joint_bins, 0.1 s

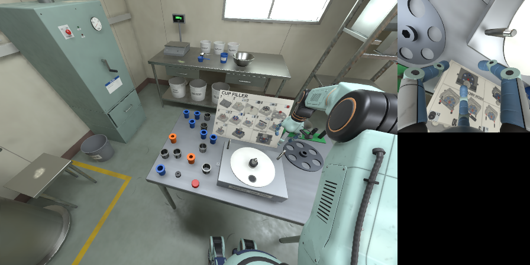R joints 21 38 75 3 60 -103, 538 -210 137, -2 0 -100, 16 99 0, 63, tips 0 -40 146, 34 20 146, -34 20 146. Torso joints 260. Base. Camera 52 216 706, 66 5 -75, 7 -100 0

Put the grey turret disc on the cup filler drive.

134 136 119 129 129 121 114 128 128 128 128 128 128 128 128 128 128 128 128 128
